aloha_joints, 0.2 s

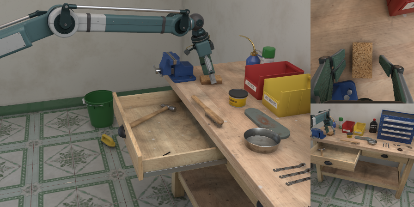R joints -54 75 98 -7 73 22, 826 1032 195, 26 17 -95, 54 -84 0, 107. Torso joints 184. Camera 1467 -664 931, -45 77 -45, 87 50 -1
[-0.940, 1.318, 1.710, -0.117, 1.280, 0.385, 0.65, 0.184]

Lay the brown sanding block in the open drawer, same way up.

[-0.939, 1.315, 1.713, -0.117, 1.280, 0.385, 0.41, 0.184]
